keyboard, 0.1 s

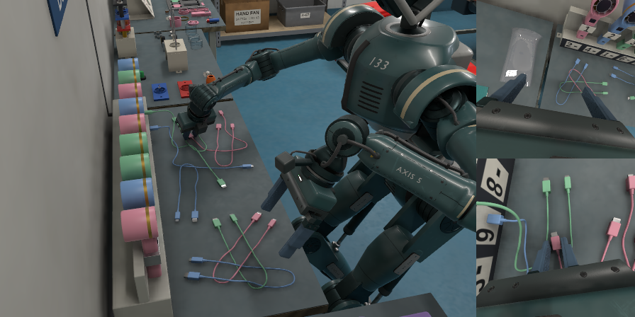R -157 774 1247, -27 85 44, 86 0 52, 22. L 66 571 607, -51 85 -10, -21 -1 98, 110. Base. Camera 791, 0 57 82, 100 1 0

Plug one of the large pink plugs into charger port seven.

R> x22
